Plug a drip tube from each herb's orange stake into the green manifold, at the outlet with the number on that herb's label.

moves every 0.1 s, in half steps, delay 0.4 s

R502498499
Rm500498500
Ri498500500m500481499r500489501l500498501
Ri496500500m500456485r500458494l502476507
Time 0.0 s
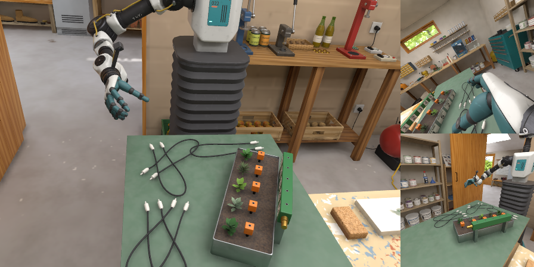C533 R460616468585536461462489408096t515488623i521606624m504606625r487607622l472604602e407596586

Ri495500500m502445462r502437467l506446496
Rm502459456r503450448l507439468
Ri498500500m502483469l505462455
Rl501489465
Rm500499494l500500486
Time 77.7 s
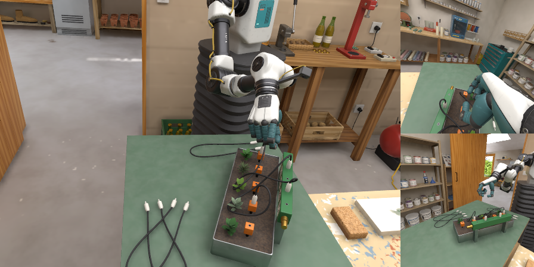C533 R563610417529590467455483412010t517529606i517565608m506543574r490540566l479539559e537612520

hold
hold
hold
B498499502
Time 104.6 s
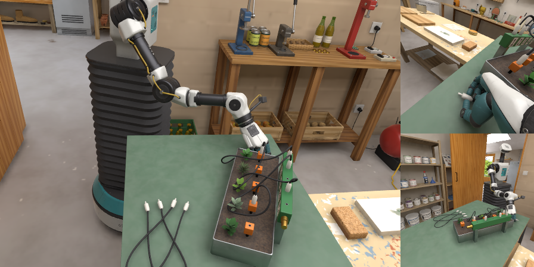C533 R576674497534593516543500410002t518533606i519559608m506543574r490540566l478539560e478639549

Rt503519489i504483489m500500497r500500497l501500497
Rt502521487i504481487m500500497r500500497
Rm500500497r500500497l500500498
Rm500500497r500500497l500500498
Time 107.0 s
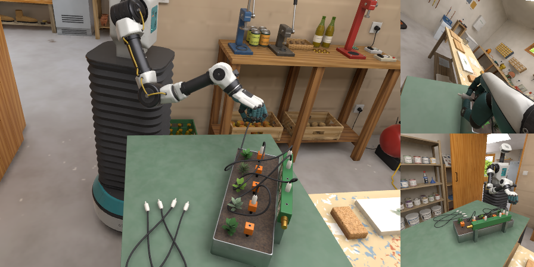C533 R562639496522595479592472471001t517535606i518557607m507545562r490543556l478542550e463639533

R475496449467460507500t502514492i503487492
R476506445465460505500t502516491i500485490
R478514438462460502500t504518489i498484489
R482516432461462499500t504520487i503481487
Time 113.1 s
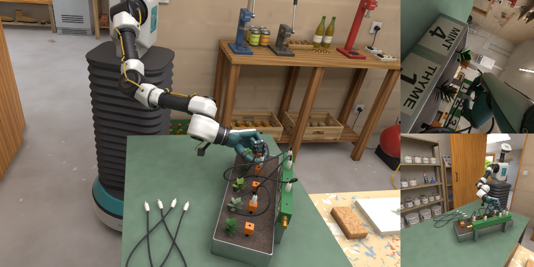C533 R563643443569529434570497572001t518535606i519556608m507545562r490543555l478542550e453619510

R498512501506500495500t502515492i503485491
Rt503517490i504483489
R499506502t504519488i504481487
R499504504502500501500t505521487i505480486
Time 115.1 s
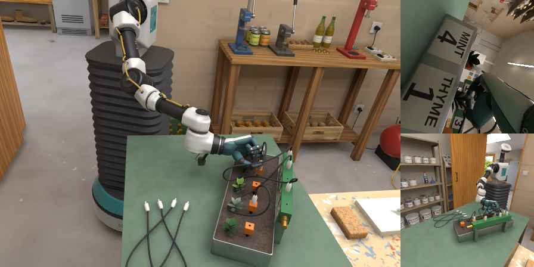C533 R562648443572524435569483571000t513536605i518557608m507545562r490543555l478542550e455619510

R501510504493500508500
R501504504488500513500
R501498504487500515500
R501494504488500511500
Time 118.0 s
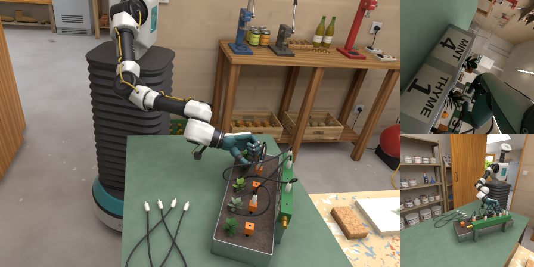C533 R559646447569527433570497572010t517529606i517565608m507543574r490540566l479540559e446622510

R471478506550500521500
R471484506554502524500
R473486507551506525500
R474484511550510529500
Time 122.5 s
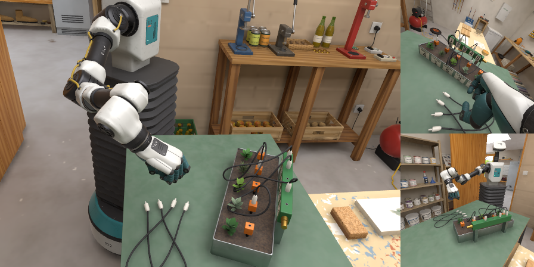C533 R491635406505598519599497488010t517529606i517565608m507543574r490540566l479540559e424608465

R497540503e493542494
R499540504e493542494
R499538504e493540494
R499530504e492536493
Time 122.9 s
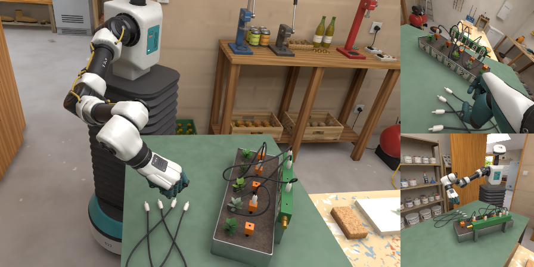C533 R492647406505598519599497488010t517529606i517565608m507543574r490540566l479540559e423618464

R496522505e490530493
R497506503
hold
R499490504
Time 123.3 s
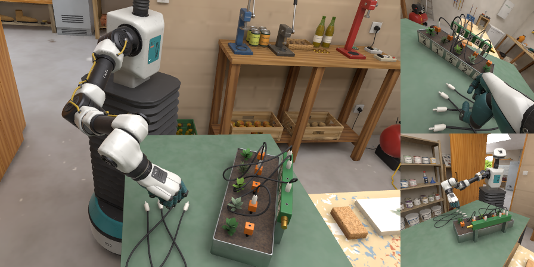C533 R492656406505598519599497488010t517529606i517565608m507543574r490540566l479540559e421626463

hold
hold
hold
R502482509502502499500
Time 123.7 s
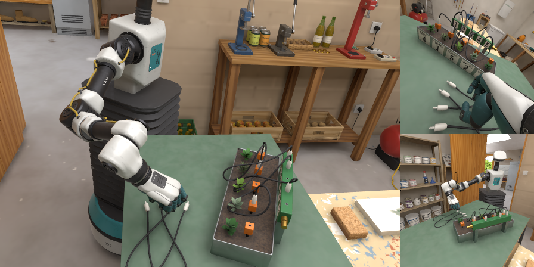C533 R491657406505598519599497488010t517529606i517565608m507543574r490540566l479540559e420628462

R505470520506504500500
R509484542516508501500
R514514560525512501500
R514532558525512499500
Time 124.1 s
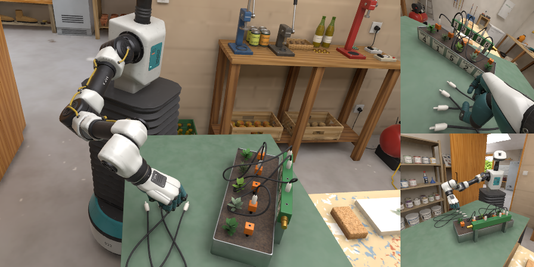C533 R492657406505598519599497488010t517529606i517565608m507543574r490540566l479540559e420627462

R511534543519510499500
R505532524511506499500
R502528513
R500518506
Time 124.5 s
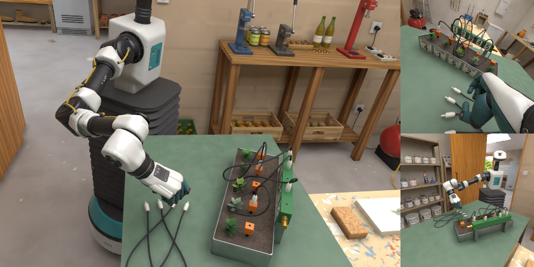C533 R494657415507595530598499482010t517529606i517565608m507543574r490540566l479540559e414626462

hold
hold
hold
Ri503493502
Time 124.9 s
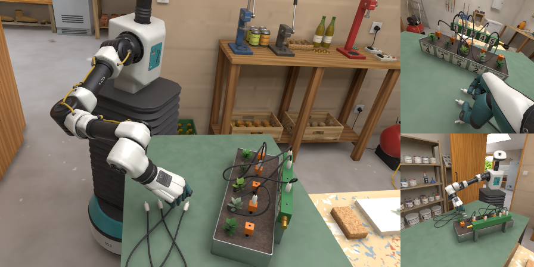C533 R495663419508593537598500478010t517529606i517565608m507543574r490540566l479540559e412628463

Ri503497503
Ri503500504
Ri501505504
Ri500505504
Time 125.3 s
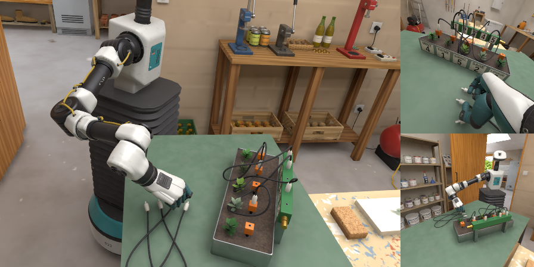C533 R495664419508593536598500478010t517529606i518565608m507543574r490540566l479540559e412628463

Ri500504504
Ri500503503
Ri500504503
Ri500504503
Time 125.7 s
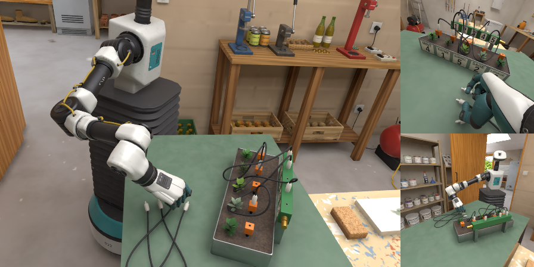C533 R495664419508593536598500478010t517529606i521565613m507543574r490540566l479540559e412628463

Ri500504503
Ri500504503
Ri500504503
Ri500504502
R489500503500502500500i500505502
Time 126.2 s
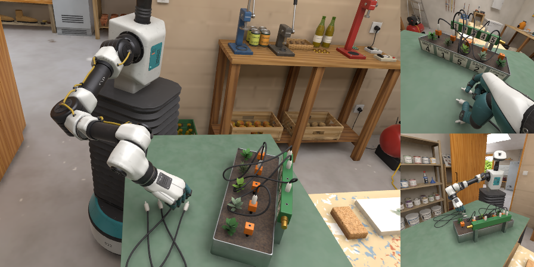C533 R495664419508593536598500478014t517529606i521572619m507543574r490540566l479540559e412628463

R475508501500504500500i500505502
R470508502500506500500i500504502
Ri500504502
Ri500505501
Ri500505501
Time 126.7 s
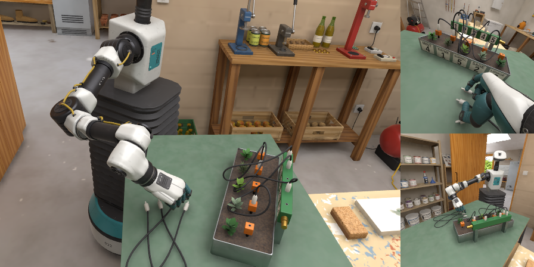C533 R495664419509593537598500478017t517529606i521578622m507543574r490540566l479540559e412627463

R499498502
hold
R495504503
R493512504
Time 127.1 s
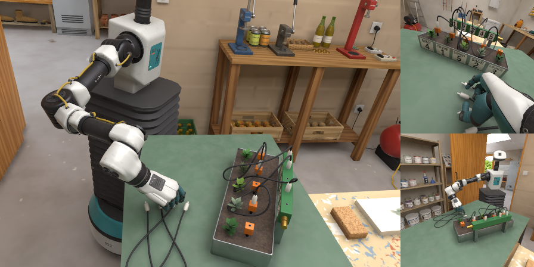C533 R491666419510593536597500475020t517529606i521585625m507543574r490540566l479540559e406621463

R493514504
R497510503
R504506501
R508504500
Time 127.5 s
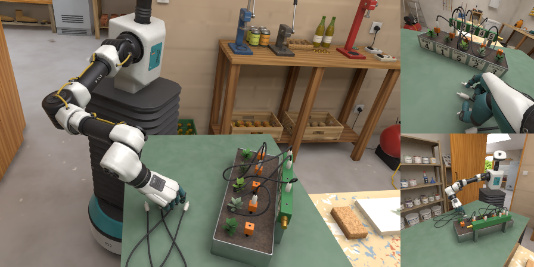C533 R491666419510593536597500475021t517529606i521587625m507543574r490540566l479540559e407622463

R515500498
R520496497
R525496499
R525496499
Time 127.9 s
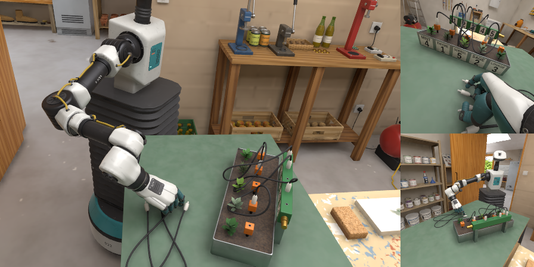C533 R491669419510593537597500475021t517529606i521587625m507543574r490540566l479540559e408625464

R519496499
R513494499
R503492503
R497486503
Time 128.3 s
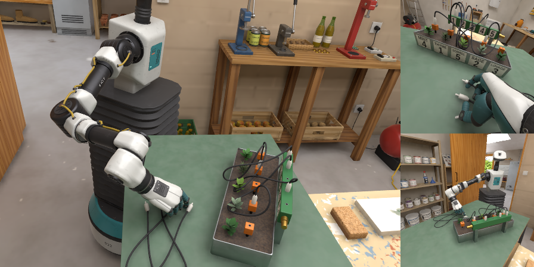C533 R496670418510593537597500475021t517529606i521587625m507543574r490540566l479540559e415632464

R488478505
R484474506
R486482506
hold
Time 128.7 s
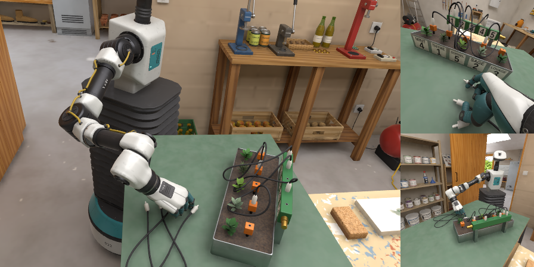C533 R498669417510593537597500475021t517529606i521587625m507543574r490540566l479540559e417633464

hold
hold
hold
R499494504
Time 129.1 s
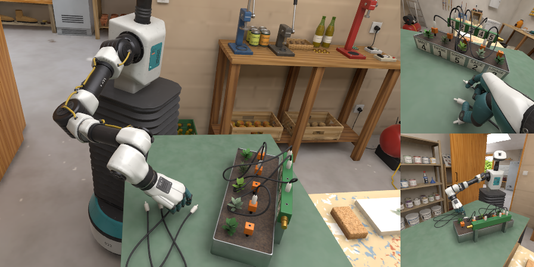C533 R495666418509593536597500475021t517529606i521587625m507543574r490540566l479540559e413629464

R498494501
hold
hold
hold
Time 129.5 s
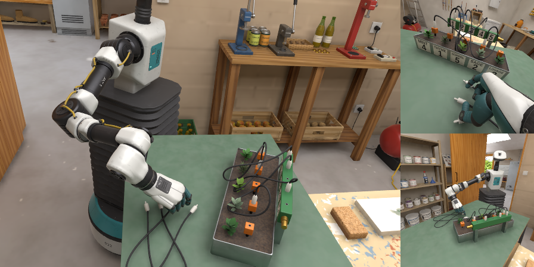C533 R496666418509593536597500475021t517529606i521587625m507543574r490540566l479540559e413629464

R498498506i495494489
R498498508i495491482
R497500510i497492484
R497500510i500492492
R497500510i501490498
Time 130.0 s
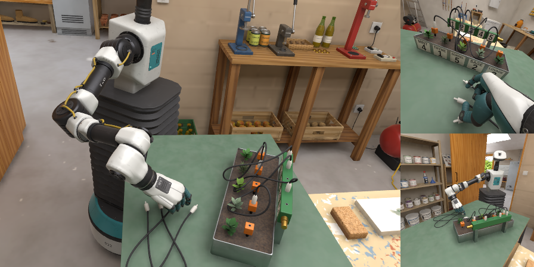C533 R496666418510593536597500475020t517529606i519585623m507543574r490540566l479540559e413629464

Rt499495500i500496500
Rt500502498i500496498m500500499r500500499
R497496503t501500500i500496500m500500501r499500500
Rt501502501
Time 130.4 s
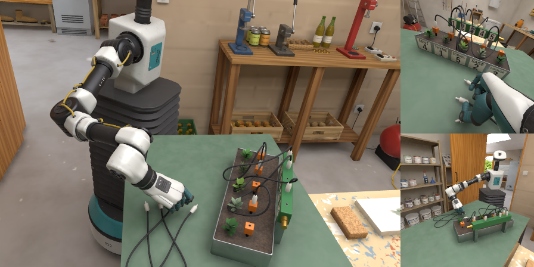C533 R495667419509593536597500475015t517529606i516574608m507543574r490540566l479540559e412628464

Rt500500501i500498501r500500501
R499496504t500508497i501493497m500500498r500500499l500500499
Rt500500499i500499500m500501500r500500501l500499501
Rt500504498i501495498m500500499r500500499l500500499
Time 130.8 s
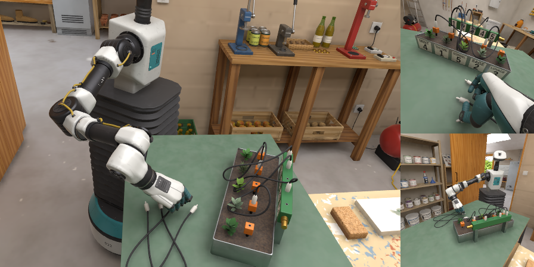C533 R495667419510593536597500475011t518529606i517567607m507543574r490540566l479540559e411628464

Rt500496502i500502502m500500501r500500501l501500501
hold
R501504504
R503516503500498500500i499501500
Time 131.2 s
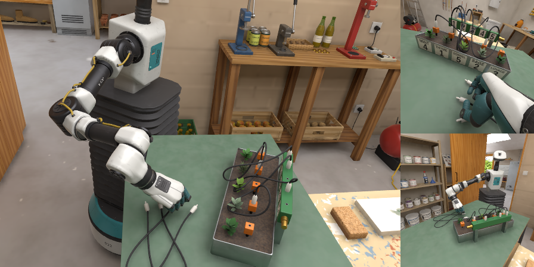C533 R495667419510593536597500475007t518532605i518563606m507543574r490540566l478539559e411628464

R504522501
R504522501
R506514502
R505508504
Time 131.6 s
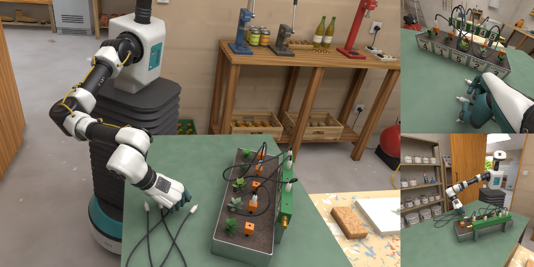C533 R495668419509593536597500476010t517529606i518565608m507543574r490540566l479539560e412629464

R506502502
R508502500
R508504500
R508504500t498500500
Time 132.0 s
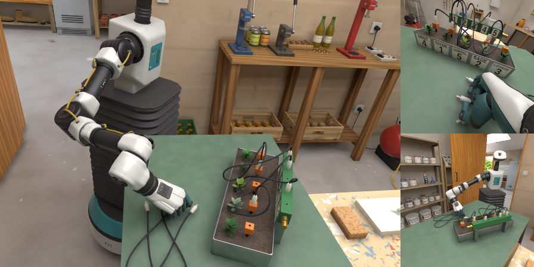C533 R497672419509593537597500476010t518529607i518565608m507543574r490540566l479539560e415633465

R504506501
R500506500t497500500
R498506501
Rt499500500
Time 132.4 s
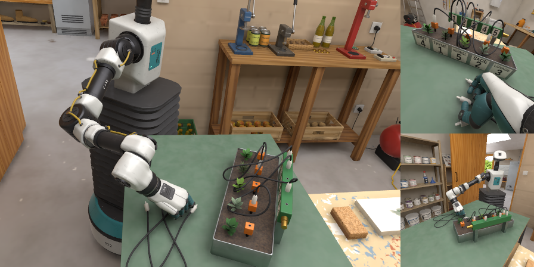C533 R498672419509593537597500476010t519529607i518565607m507543574r490540566l479539560e417635465

hold
Rt500499500
hold
Rt501499500
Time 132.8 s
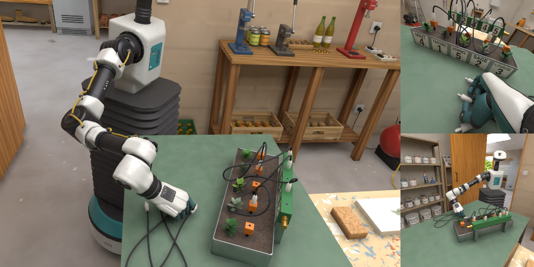C533 R499674418509593537597500476010t517529606i518565607m507543574r490540566l479539560e418636465

Rt501504500i501495500
hold
hold
Rt500503500i500495500
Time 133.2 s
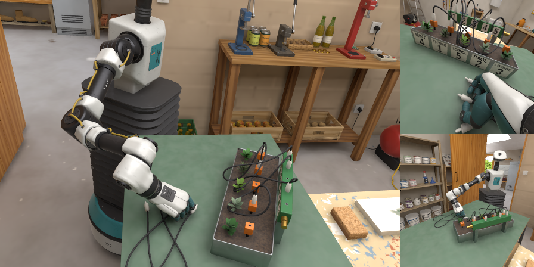C533 R499674418509593537597500476010t517529606i518565607m507543574r490540566l479539560e418636465

hold
Rt500501500i500498500
Rt500505497i501494496m500500499r500500499l500500499
Rt502514492i503487491m500500497r500500497l500500497
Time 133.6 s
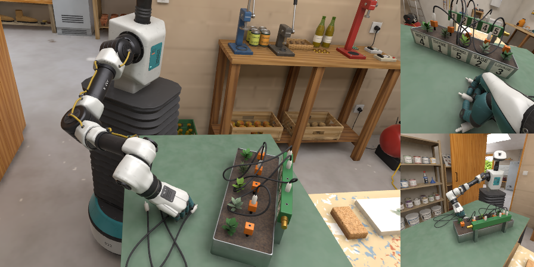C533 R499674418509593537597500476003t518533606i518559608m507543574r490540566l479539560e418636465

Rt502517490i504484489
Rt502512493i503488493m500500497r500500497l501500497
Rt501509496i502490496m500500497r500500497l501501498
Rt501508497i502491496m500500497r500500497l501501498
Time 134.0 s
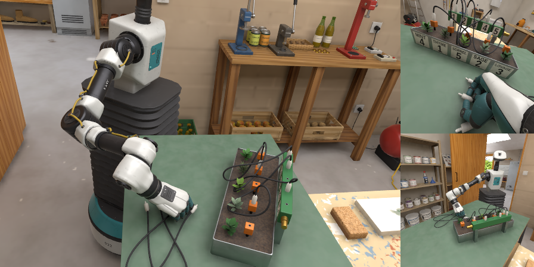C533 R499674418509593537597500476001t518534605i519557606m507543573r490540565l479539559e418636465

Rm500500497r500500497l500500498
Rm500500497r500500497l500500498
hold
Rm500500497r500501498l500501498
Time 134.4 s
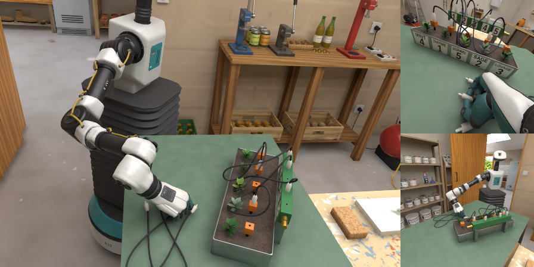C533 R499674418509593537597500476000t518535605i519557607m507543569r490540561l479540555e418636465

R499492504
R499478502
R502462499496498499500m500501498r500501499l500501499
R509442492490498499500
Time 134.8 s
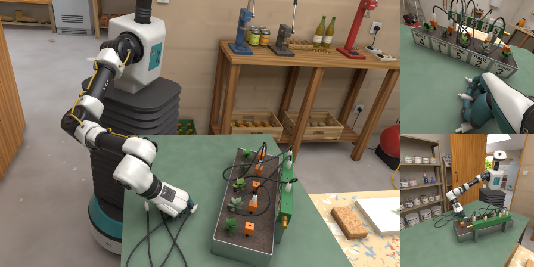C533 R499674418509593537597500476000t518535605i520557607m507543566r490540559l479540553e418636465

R516428482482500497500
R528422467469500493500m500501500r500501499l500500499
R538424455459500490500
R547428447451500490500t502509496i501490495r499501499
